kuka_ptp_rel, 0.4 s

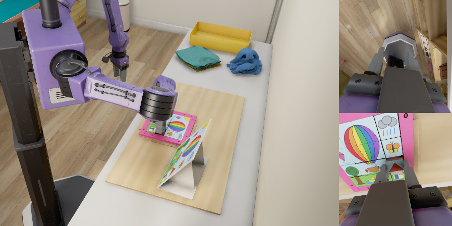R joints 96 52 60 118 -77 -78 129, 412 -192 849, 0 0 -100, -64 -76 0, 38. L joints 140 7 8 133 -48 -15 71, 353 216 867, 0 0 -100, 26 -97 0, 51. Torso joints 778. Base. Camera -46 -1173 1781, 35 70 -62, 91 -40 7

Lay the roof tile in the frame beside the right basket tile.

R: PTP_REL {A1 -0.46, A2 0.00, A3 -0.27, A4 -0.12, A5 -0.75, A6 0.56, A7 -0.10}
R: GRIP(27.1)
